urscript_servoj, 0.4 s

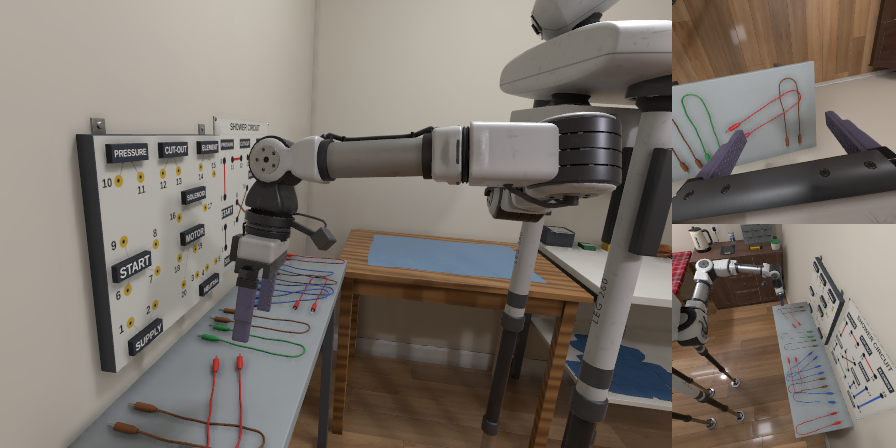R joints -78 105 95 98 -95 -79 -16, 727 281 982, 12 13 -98, 6 99 14, 110. Torso joints 660. Base. Camera 618 771 1247, 0 -97 -24, -100 -1 6
servoj([-1.3550, 1.8395, 1.6533, 1.7020, -1.6587, -1.3874, -0.2823])
rq_move(0)
set_torso([0.660])
set_base([0.000, 0.000, 0.0000])

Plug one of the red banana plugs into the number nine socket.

servoj([-1.3123, 1.8344, 1.6472, 1.6295, -1.8136, -1.4775, -0.1741])
set_torso([0.661])
set_base([0.000, 0.000, 0.0001])
